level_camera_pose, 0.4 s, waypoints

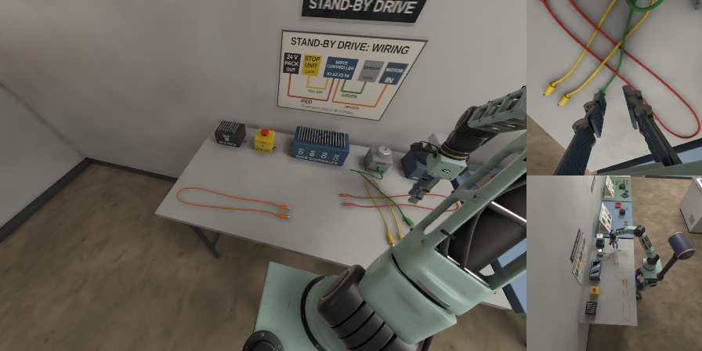R 549 542 336, 2 99 -15, 53 12 84, 31. Base. Camera 642, 0 79 61, 100 0 0
R637636334502599485553512584031 B500500500

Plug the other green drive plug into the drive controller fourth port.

R638639327509594467581513557031
